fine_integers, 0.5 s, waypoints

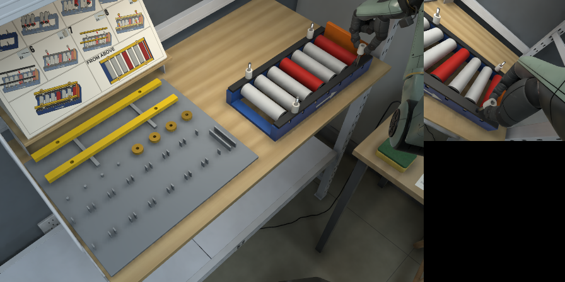R 626 -131 130, 0 -2 -100, 82 57 -1, 5, tips 21 39 149, 22 71 150, 8 54 76, -14 52 68. Base. Camera -195 378 855, 60 -7 -80, -12 -99 -1
62601,-13085,12956,14496,27788,-283,454,2052,3867,14859,2173,7085,14999,845,5377,7607,-1366,5178,6765,0,0,0

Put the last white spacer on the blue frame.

62648,-13047,8954,14497,27786,-280,0,2230,4875,14611,2334,6066,14693,844,5377,7595,-1365,5187,6768,0,-5,1
